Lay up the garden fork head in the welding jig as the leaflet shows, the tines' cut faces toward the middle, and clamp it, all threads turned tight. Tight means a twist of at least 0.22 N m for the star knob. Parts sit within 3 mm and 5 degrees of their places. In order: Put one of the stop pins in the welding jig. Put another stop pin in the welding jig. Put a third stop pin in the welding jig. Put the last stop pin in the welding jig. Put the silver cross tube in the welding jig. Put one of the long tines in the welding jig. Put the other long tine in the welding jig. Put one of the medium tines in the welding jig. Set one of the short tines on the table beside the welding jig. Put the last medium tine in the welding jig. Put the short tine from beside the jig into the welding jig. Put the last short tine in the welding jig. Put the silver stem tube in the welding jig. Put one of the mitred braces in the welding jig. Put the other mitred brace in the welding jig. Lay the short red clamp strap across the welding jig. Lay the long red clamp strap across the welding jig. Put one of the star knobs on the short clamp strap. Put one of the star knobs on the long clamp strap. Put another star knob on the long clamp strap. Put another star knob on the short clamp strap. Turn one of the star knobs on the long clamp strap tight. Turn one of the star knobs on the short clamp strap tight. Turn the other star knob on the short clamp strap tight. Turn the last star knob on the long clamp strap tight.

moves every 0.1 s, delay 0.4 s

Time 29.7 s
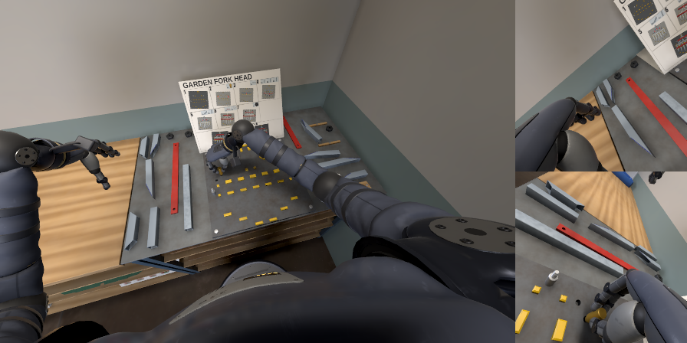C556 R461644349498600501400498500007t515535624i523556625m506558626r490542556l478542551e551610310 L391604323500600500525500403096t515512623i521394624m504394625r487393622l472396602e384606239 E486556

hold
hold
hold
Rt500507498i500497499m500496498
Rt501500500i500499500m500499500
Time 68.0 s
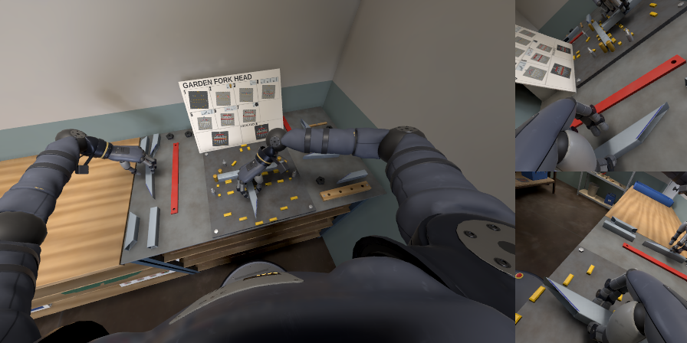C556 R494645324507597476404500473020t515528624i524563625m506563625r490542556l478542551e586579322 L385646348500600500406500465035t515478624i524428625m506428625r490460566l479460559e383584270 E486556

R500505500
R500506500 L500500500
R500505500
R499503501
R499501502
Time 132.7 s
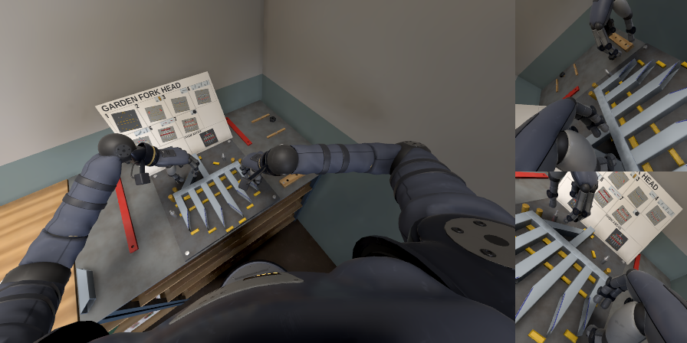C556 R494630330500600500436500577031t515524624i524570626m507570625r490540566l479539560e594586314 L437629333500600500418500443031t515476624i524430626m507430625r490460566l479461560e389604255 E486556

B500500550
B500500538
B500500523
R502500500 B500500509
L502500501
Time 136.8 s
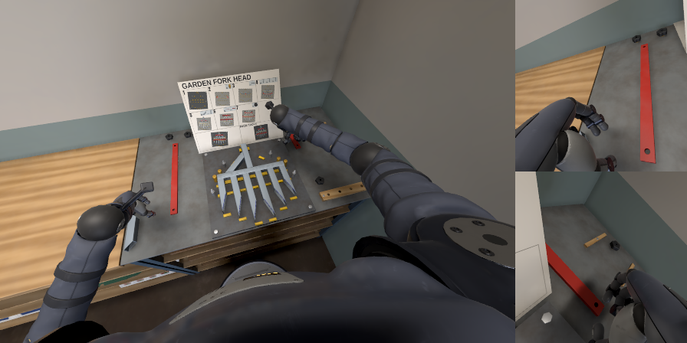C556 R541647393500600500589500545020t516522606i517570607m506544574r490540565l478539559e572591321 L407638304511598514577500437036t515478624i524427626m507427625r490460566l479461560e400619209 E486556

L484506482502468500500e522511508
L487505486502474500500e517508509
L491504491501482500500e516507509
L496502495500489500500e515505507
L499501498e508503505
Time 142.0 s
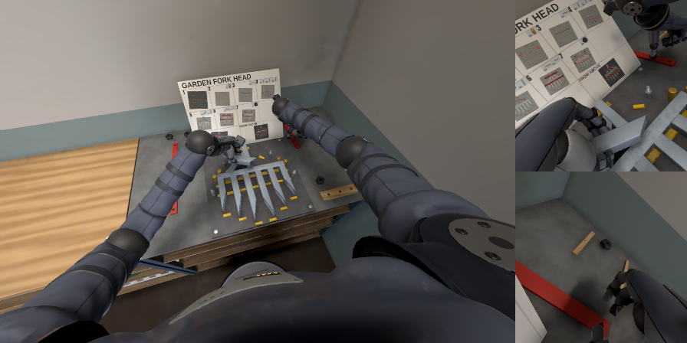C556 R546648399500600500596499528022t516521607i517573607m506544574r490540566l478539560e564589324 L481633357524597496486499401019t515470624i524436626m507435625r490457556l478458551e420614271 E486556

L505515506e502492506
hold
hold
hold
Lt504478492
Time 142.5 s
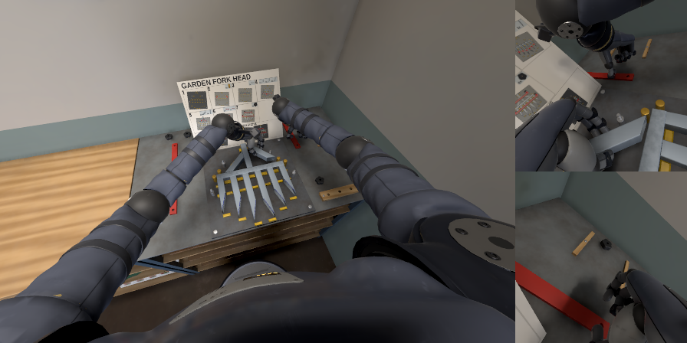C556 R545649399500600500596500528022t516521607i517573607m506544574r490540566l478539560e564589324 L499639370521597487450499413019t515470624i524436626m507435625r490457556l478458551e432600289 E486556

R500503500 L500504500500499499500
R500509500 L500510500500496499500
R500515500 L500512499500496499500
R500520500 L500511499
R500520500 L499508499
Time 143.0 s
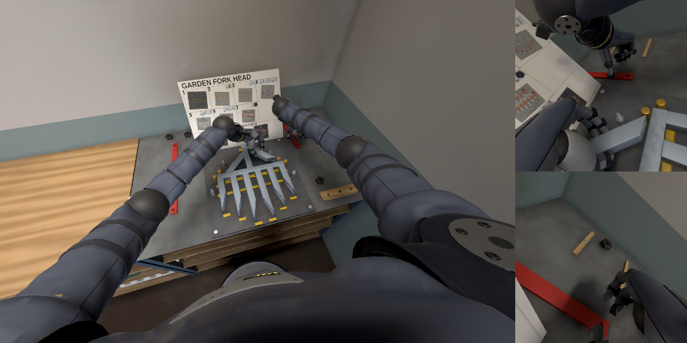C556 R546649399500600500596500528022t516521607i517573607m506544574r490540566l478539560e564589324 L499641371523597487451500413019t515470624i524436626m507435625r490457556l478458551e433599290 E486556

R500516500 L499503497
R500509500 L498502496
L499504498
L500506499
Ri500500501 L500507500
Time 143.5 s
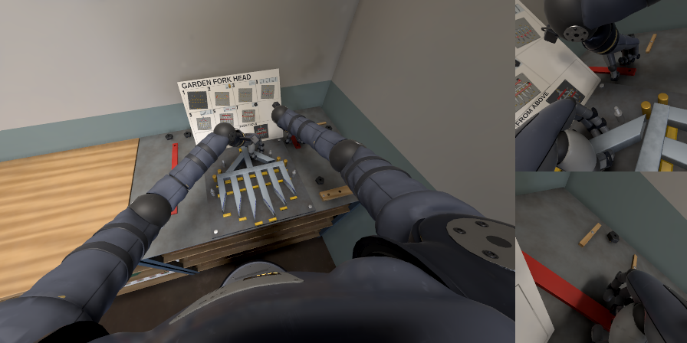C556 R546658400500600500596500528022t516521607i517573607m506544574r490540566l478539560e560592323 L499647371524596488454501411019t516470624i524436626m507435625r490457556l478458551e433602288 E486556

L500505500
hold
Rt501500500 L500501500
hold
hold
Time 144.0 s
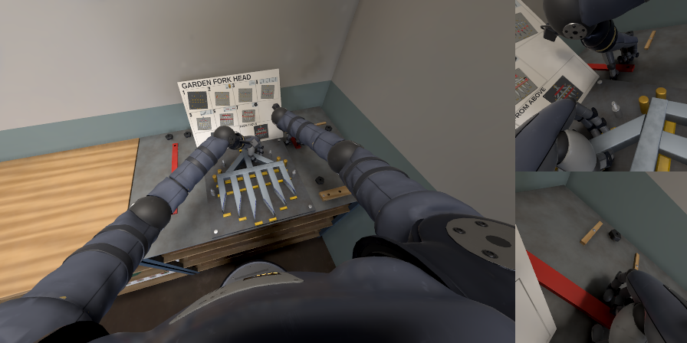C556 R546659400500600500596499528022t516521606i517572607m506544574r490540566l478539560e559592323 L499649370524596488454500411019t516470624i524436626m507435625r490457556l478458551e433603287 E486556

Rt500505500i500495501 Lt502489497i499507498m500505498
R499502500 Lt501500500i500501500m500501500
Lt500501500i500498500m500498500
Ri500495500 Lt500502500i500497500m500497500
Rt500502500 Lt500503500i500496500m500496500
Ri501495500 Lt500503500
Rt501503500i500500501 Li500498500
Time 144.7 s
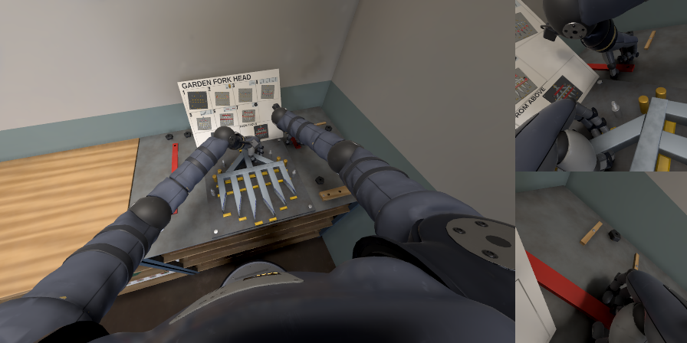C556 R546659400501600501596499528016t517525606i517568607m506544574r490540566l478539560e559592324 L499649370524596488454501411022t516472624i524435626m507435625r490457556l478458551e433603287 E486556

Rt501500500
Rt500503499i500496499m500500499r500500499l501500499
Rt500507497i501492496m500500497r500500497l501500497
Rt501511496i502489495 Li500498500r500501502l500501501
Rm500500497r500500497l501500497
Rt501511496i502488495m500500497r500500497l501500498 Li500499500l500501501
Rm500500497l501500498 Lr500502506l501502505
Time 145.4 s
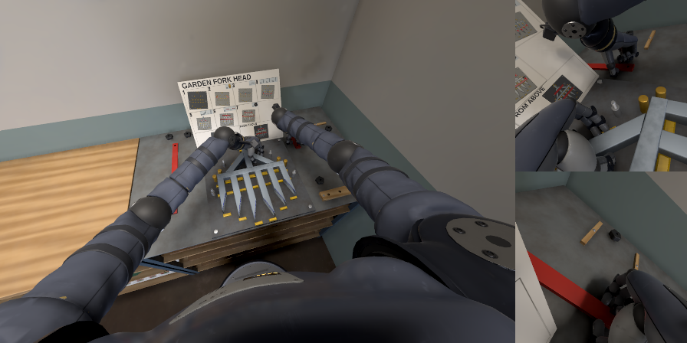C556 R546659400501600501596499528012t517527606i518565607m506544574r490540566l478539559e559592324 L499649370524596488454501411029t516475624i524431626m507431625r490457556l478458551e433603287 E486556

R501500497m500500497r500500497l500500498 L500496501l501500504
R503496491 L500490501t499501500i499501499r500500504l501501503
R505495483m500500497r500501497l500500498 L495482499r500500502l500500502
R507496476e531505491 L487476495500502502500r500500502
R508497472t501511495m500500497r500501498l500501498 L473475491501506503500r500500502l500500502
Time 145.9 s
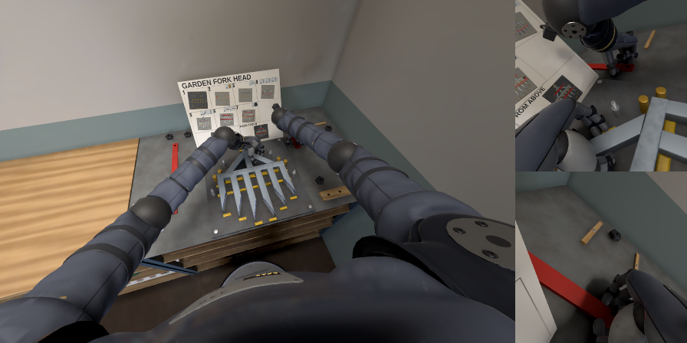C556 R546659400500600500596499528011t517528606i518564607m506544568r490540561l479539555e559592324 L499649370524596488454501411030t516475624i524429626m507431625r490459560l478460554e433603287 E486556

R508497471 L459479487502510504500r500500502
R506499474 L449485484503511505500l501500502
R505502479m500501499r499501499l500501499 L446490482504512505500
R504502486 L445492482503512505500
L445493482503512505500e460491482
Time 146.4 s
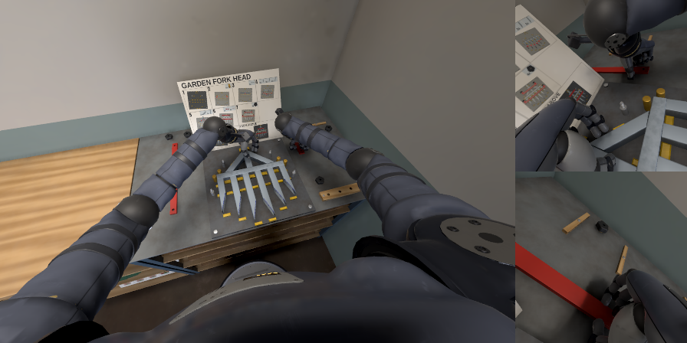C556 R549658388500600501596499528011t517528607i518564608m506544564r490541558l479540552e572595319 L490638368520597488449500414031t515476624i523430625m507431625r490459565l478460558e426601287 E486556

Rr500502499l500501500 L445493482504513505500
L445493483504513505500
R499499499 L448493484504512504500
L453494485504510503500
L463496487503508503500
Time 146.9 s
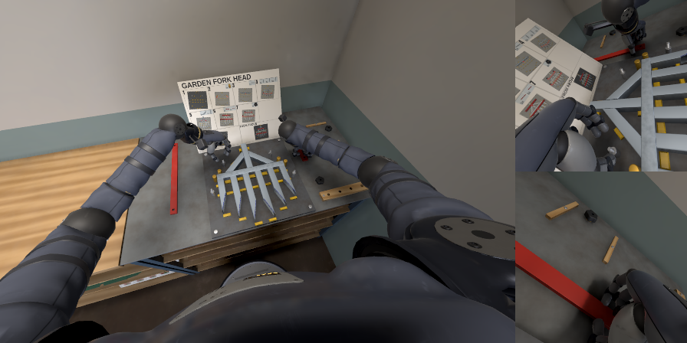C556 R551659380500600500596500528011t518528607i518564608m506545563r490542557l478541551e580597314 L460633358508599493431500428031t515476624i523430625m507431625r490460566l479460559e404599278 E486556

L475497491502506502500
L486498495
L495499498500501500500
L499500500
hold
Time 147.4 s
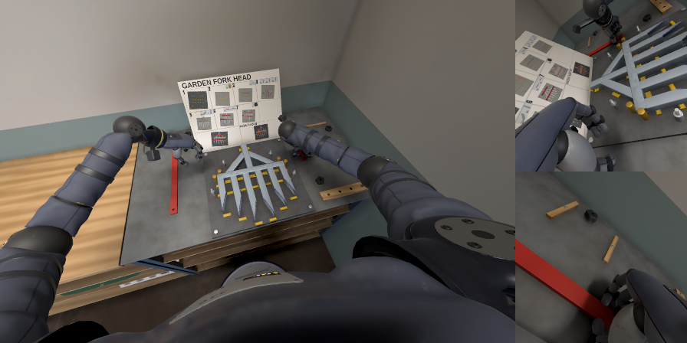C556 R551659380500600500596500528011t518528607i518564608m506545563r490543556l478542551e581598314 L436630351500600500418500442031t515476624i523430625m507431625r490460566l479460559e389595267 E486556

hold
Lt500501501i500498501m499500500
Lt500508502i499489503m499508496
Lt500521502i496477502m498521478
Lt500529499i494474499m499523463
Lt500527497i493477496m502516459
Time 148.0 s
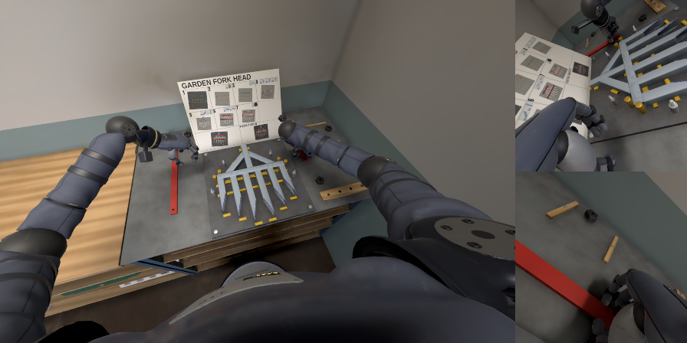C556 R551659380500600500596500528011t518528607i518564608m506545563r490543556l478542551e580598314 L433630350500600500417500444031t515476624i523430625m507431625r490460566l479460559e387594265 E486556

Li495486496m501505473
Lm500502489
Lm500500495
hold
R500500500t500508497i502491496 L498501500500501500500t500492501i500511502
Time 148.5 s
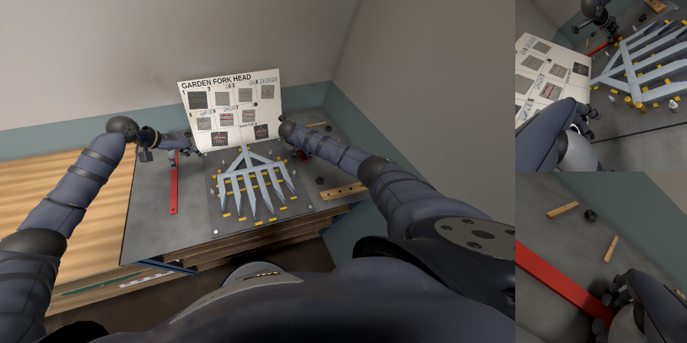C556 R551659380500600500596500528011t518528607i518564608m506545563r490543556l478542551e580598314 L433630350500600500417500444065t515508624i517398625m506456583r490460566l479460559e387594265 E486556

R500499500t500502499i501497499 L491504500500504500500t500485501i500518498
Rt500499500i500501500 L483508501500508500500t500486499i500516496
R500497500t500497501i499502500 L470516502500513500500t500489495i500513487
R500496500t499496501i499504499 L461523503500517500500t501489488i501512485
R500492500t499495501i499505500m500500501 L460528503500517500500t501489484i501511488
R499487502t499496499i499505500m500499505r500500503l500500503 L466530503500515500500t501490487i501503495
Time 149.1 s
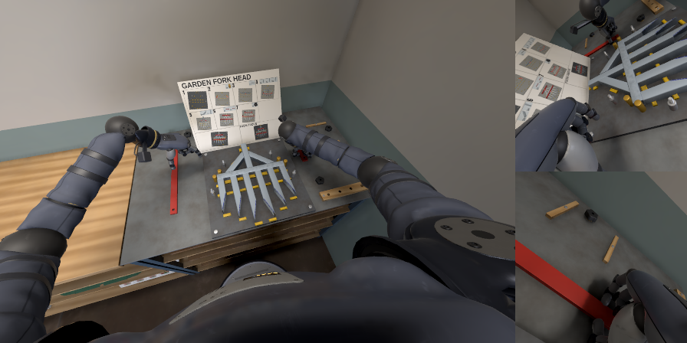C556 R551659380500600500596500528011t518528607i518564608m506545563r490543556l478542551e580598314 L431630350500600500416500446058t515504624i515406625m506456574r490460566l479460559e387594265 E486556

R497481512m500500506r500497506l501498505 L478526502500510501500i500503499
R494479523500501500500m500500506r500499504l501497504 L490519501500505501500i500503500
R491485534500502500500t500500499m500500506r500498506l501498504 L496510500i500501500
R490493539500502500500m500499505r500499505l500499504 L499503500t500495499i500503499m500500499r500500499l500500499
R491497531500502500500r500499503l500500503 Lt500497500i500501500m501500500r500500501l500501500
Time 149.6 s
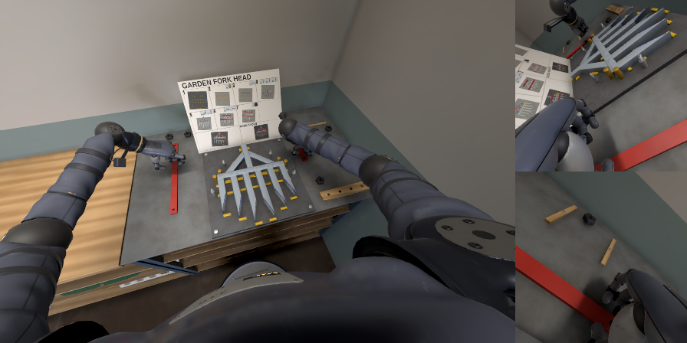C556 R551656380500600500596500528019t517523608i517569608m506545564r490543556l478542551e581596315 L415642352501600500405501469030t516486611i516425608m506456574r490460566l479460559e390593270 E486556

R494499520r500500502 Lt500497500i500504499m500500499r500500499
R498500509 Lt501494499i501507498m500500497r500500497l500500498
Lt500501500i500501500m500500501r501500500l501500500
R501500500 Lt500502500i499497501r500500501
Lt500503501m500500502r500500502l500500502
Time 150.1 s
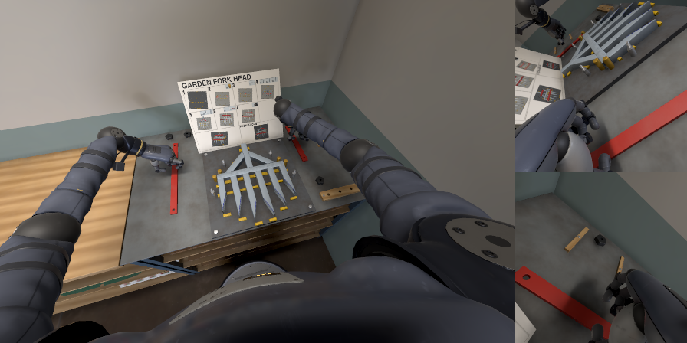C556 R547648397500600499597500525021t517522606i517571608m506543574r490540565l478539559e566590323 L410649352500600499403500476021t516479606i517428607m506456574r490460565l479461559e392593272 E486556

R500502500
R499507500
R500513500
R500519500
R500521500
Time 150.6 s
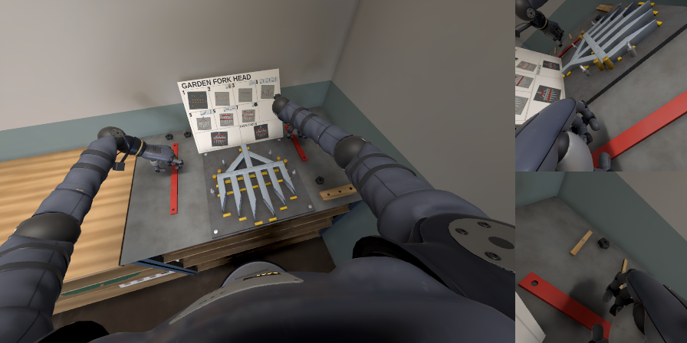C556 R546648400500600500597500525020t517522606i517571608m506543574r490540566l478539559e563589325 L410648352500600500403500476021t516478606i517429607m506456574r490460566l479461559e391593272 E486556

R499518500500499500500
R500512500
R500506499
hold
hold
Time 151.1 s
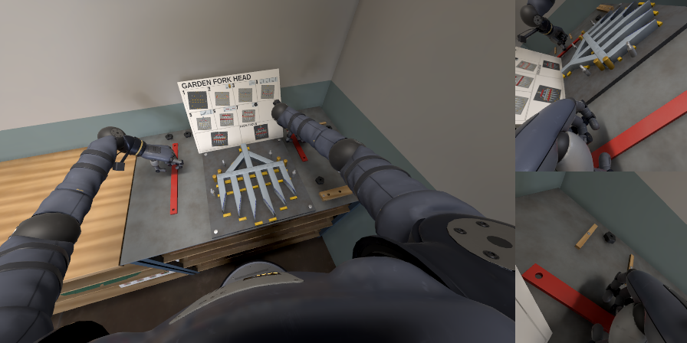C556 R546656400500600500597500525020t517522606i517571608m506543574r490540566l478539559e559591324 L410649352500600500403500475021t516478607i517428607m506456574r490460566l478461560e392593272 E486556

R500502500
Rt501505500i501496500
hold
Ri500496501
Ri500496501
Rt500502501i500496501
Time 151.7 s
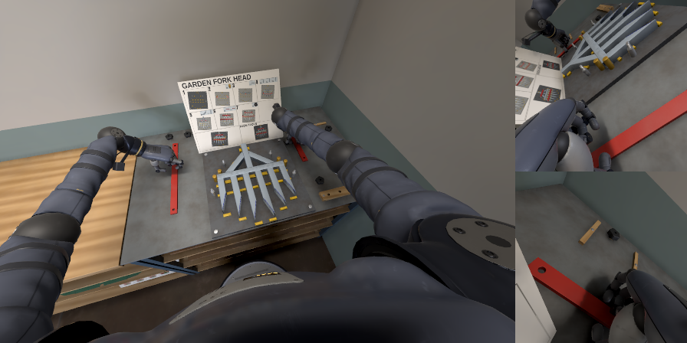C556 R546659400500600500597499526020t517522606i517571607m506543574r490540566l478539559e558592324 L410649352500600500403500475021t516478607i517428607m506456574r490460566l478461560e392593273 E486556

Ri500496501
Ri500500501
Rt500505498i501495498m500500499r500500499l501500499
Rt501511495i502489495m500500497r500500497l501500497
Rt502515493i503485492
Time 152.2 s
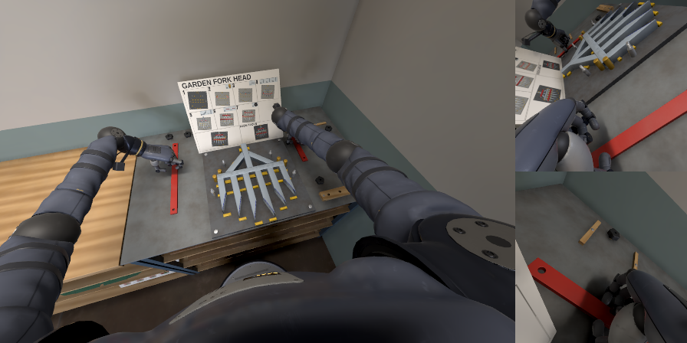C556 R546659400500600500597500526012t517527606i518565607m506543574r490540566l478539559e558592324 L410648352500600500403500475021t516478607i517428607m506456574r490460566l478461560e392593273 E486556

Rm500500497r500500497
Rt502516493i503484492m500500497r500500497l501500498
R500499500m500500497l501501498e503497502
R500494500m500500497r500500497l500501498
R500489500m500500497r500500497l500500498
R500485500
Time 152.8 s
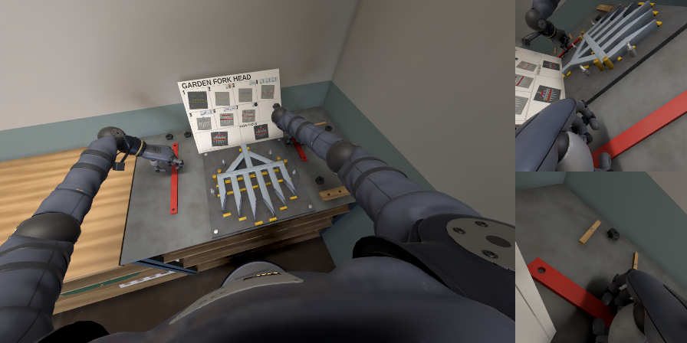C556 R546659400500600500597500526010t518529606i518564607m506543570r490540562l479539556e558592324 L410648352500600500403500475021t516478607i517428607m506456574r490460566l478461560e392593273 E486556

R500482499m500500497r500501497l500501498
R500477499
R501471496500495500500
R503463491500488500500m500501499r499501499l500501499
R504465485500482500500
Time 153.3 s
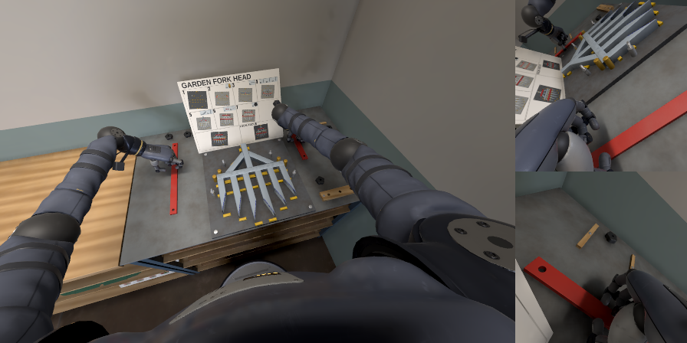C556 R546655400500600500597500526010t518529607i518564608m506544566r490540559l479540553e561591324 L410648352500600499403500475021t516478607i517428607m506456574r490460566l478461560e391593272 E486556

R505474481500478500500e544493489
R505484480499476500500t500516492m500501499r500502499
R504489480499475500500
R498493480500475500500
R490495481500476501500
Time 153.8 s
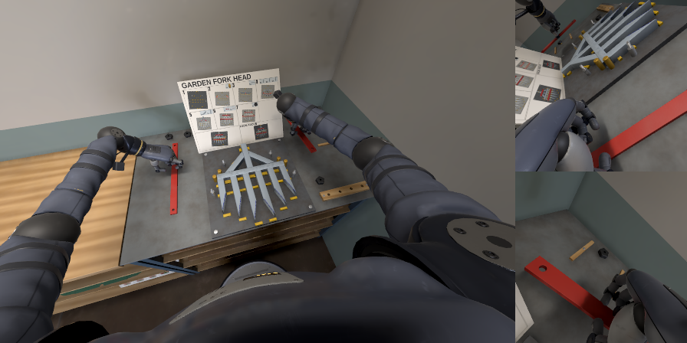C556 R547639395500600501589499545011t519529607i518564608m506544563r490542556l478542551e575588322 L410648352500600499403500475021t516478607i517428607m506456574r490460566l478461560e391593272 E486556

R481496481499476501500
R473495483500476500500
R463496484500476500500e501498501
R455497484500476500500e493499505
R448498485500476500500e485503508
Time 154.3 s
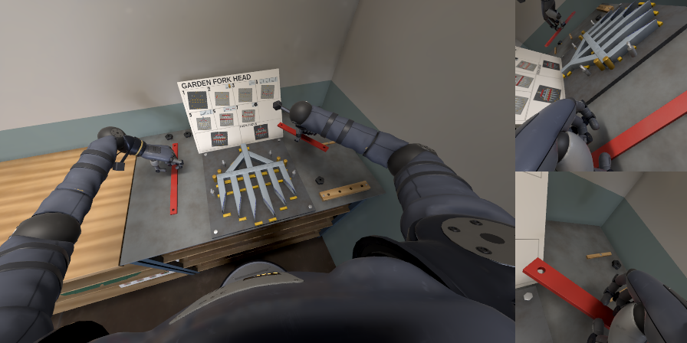C556 R546635385500600501563499578011t518529607i518564608m506545562r490543556l478542551e594586314 L410649352500600499403500476021t516478607i517428607m506456574r490460566l478461560e391593272 E486556

R442498486500476500500e478505511
R439498486500477501500e472506513
R438500486500477501500e469505513
R442505487500479500500e468506511
R448511489500481500500e469508507
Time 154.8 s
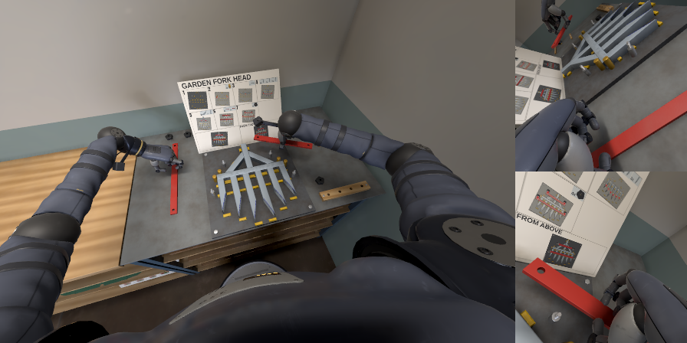C556 R525634376500600500521499598011t518529607i518564608m506545562r490543556l478542551e592586315 L410649352500600499403500475021t516478607i517428607m506456574r490460566l478461560e391593272 E486556

R463516492500487501500e478508503
R482518496500494501500
R496513498
R501505499
R501499500500500500500
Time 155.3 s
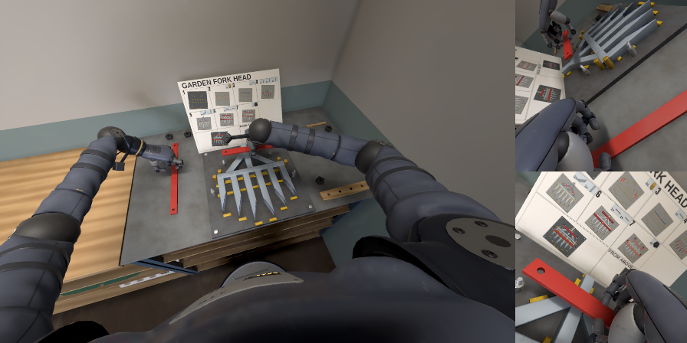C556 R493636369501600500480500598011t518529607i518564608m506545562r490543556l478542551e576590321 L410648352500600499403500475021t516478607i517428607m506456574r490460566l478461560e392593272 E486556

hold
hold
R500500499 L499504500
R500502500500499501500 L499509500
R499504500 L499515499
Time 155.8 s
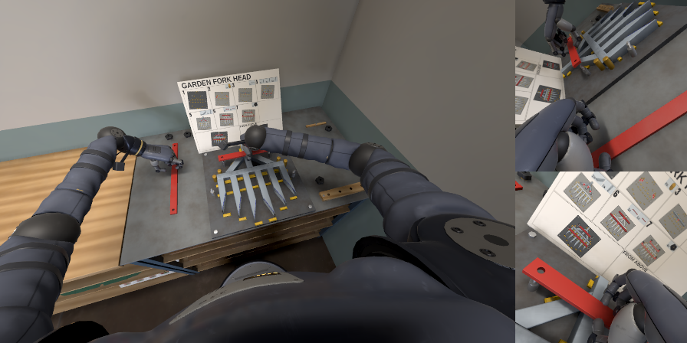C556 R488642368500600500474500597011t518529607i518564608m506545562r490543556l478542551e572592321 L410648352500600499403500475021t516478607i517428607m506456574r490460566l478461560e391593272 E486556

R500506500 L498520499
R499505500 L499520500
R500503502 L500515500
R500501501 L500509500
R501500498
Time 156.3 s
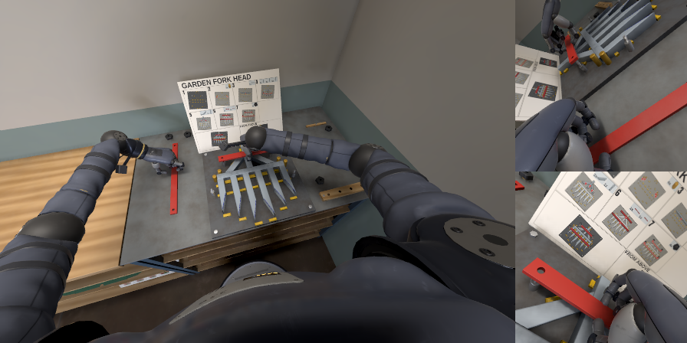C556 R488644368499600500473500596011t518529607i518564608m506545562r490543556l478542551e573592321 L409654352500600499403500475021t516478607i517428607m506456574r490460566l478461560e393594273 E486556

R501500497 Li500499501
R501501497
hold
R499500501
R499500502 Lt500501500i499498501
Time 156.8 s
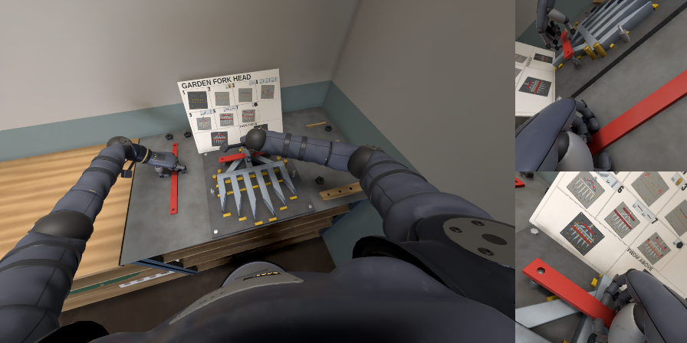C556 R488646369499600500473500596011t518529607i518564608m506545562r490543556l478542551e572593320 L409659352500600500403500475021t517478606i517428607m506456574r490460566l478461560e396595275 E486556

R499500502
Li499498502
R500500499
hold
Li499497502
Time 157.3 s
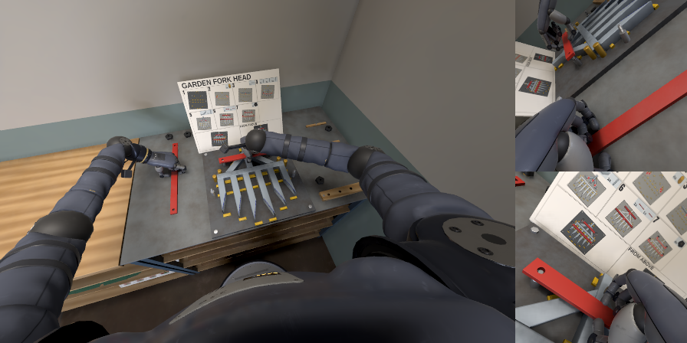C556 R488646369499600500473500596011t518529607i518564608m506545562r490543556l478542551e572594320 L409659352500600500403500475021t517479606i517428607m506456574r490460566l478461560e396595275 E486556

hold
Lt500499500
hold
R500500500
R500502500 Li499496502
R500504500
R500504500
R500503500
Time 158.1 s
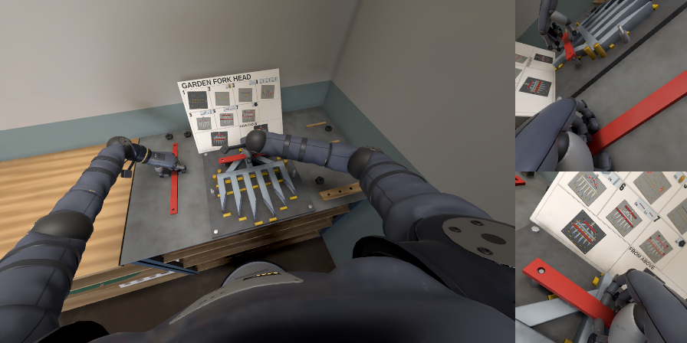C556 R488647368499600500473500596011t518529607i518564608m506545562r490543556l478542551e572594320 L409659352500600500403500475021t517478606i517428607m506456574r490460566l478461560e396595275 E486556

hold
hold
Rt502515494 Lt500499500i499497502
R500500500t501508497i501492497 Lt500495500i500504501
Rt500499500i500500501
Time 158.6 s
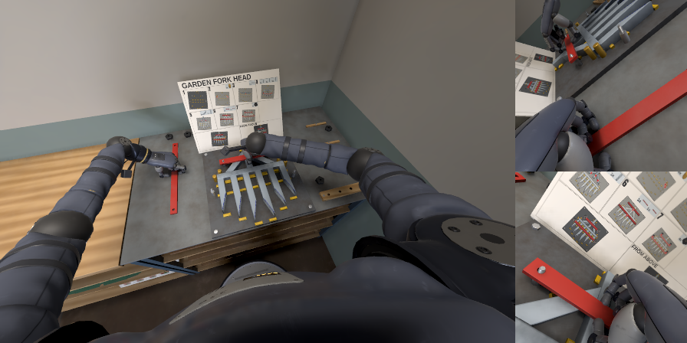C556 R488649368499600500473500596011t518529607i518564608m506545562r490543556l478542551e572595319 L409659352500600500403500476021t517478606i517428607m506456574r490460566l478461560e396595275 E486556

Rt500498500i500502500 Li500505500
Rt500497501i500503500 Li501505500
Rt499496499i499504499 Lt501499500i501505500
Rt499494500i499506499m500499503r500498502l500499502 Lt501498501
Rt499497499m500498507r500499504l501498503 Lt501497501i500499501
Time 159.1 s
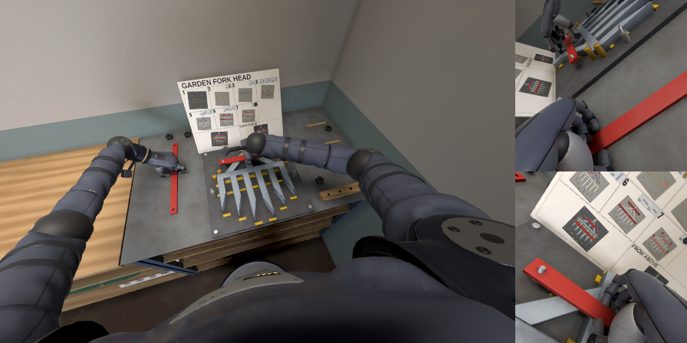C556 R488649368499600500473500596012t518528607i518565609m506545562r490543556l478542551e572595319 L409659352501600500403500476015t517474606i517431607m506456574r490460566l478461560e396595275 E486556

Rm500498507r500498507l501498505 Lt500499500i499500500
Rm500499507l500499503 Lt500495498i500506498m500500499r500500499l501500499
Rm500500505r500500504 Lt501490495i502512495m500500497r500500497l501500497
Rr500500502l500500502 Lt502486494i503516493
Rm500501502r500500502 Li503515493m500500497r500500497l501500497
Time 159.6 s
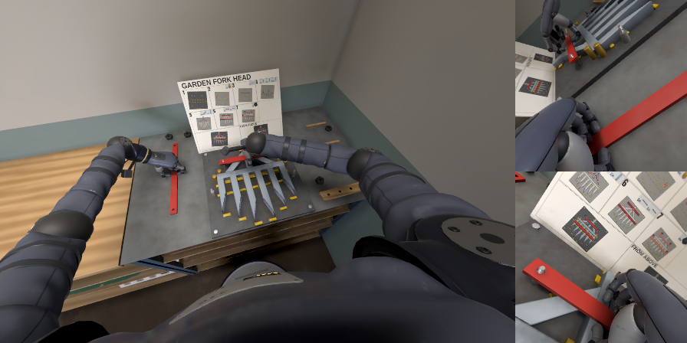C556 R488649368499600500473500596021t517522607i517571608m506543567r490542559l478540553e572595319 L409659352500600500403500475011t517472607i518434607m506456574r490460566l478461560e396595275 E486556

Rr500500502 Lt502485494i503516493m500500497r500500497l501500497
R499500500r500500502l500500502 Lm500500497
R499496500r500499501 L499499498t501485493m500500497r500500497l500500498
R500489500 L499495498i502516492m500500497r500500497l500500498
R505480500l501500501 L499490499
